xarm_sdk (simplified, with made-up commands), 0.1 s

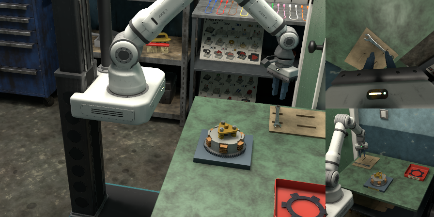R 634 87 121, 0 0 -100, -72 70 0, 30. Base. Camera 555 -1464 890, -20 85 -49, 97 24 1
arm.set_servo_cartesian([633.9, 87.3, 121.4, 180.0, -0.4, -134.1])
arm.set_gripper_position(234)
base.move(0.0, 0.0, 0.0)

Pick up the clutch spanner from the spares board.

arm.set_servo_cartesian([641.7, 99.1, 85.6, 179.6, -0.1, -106.3])
base.move(-0.1, 0.0, 0.0)
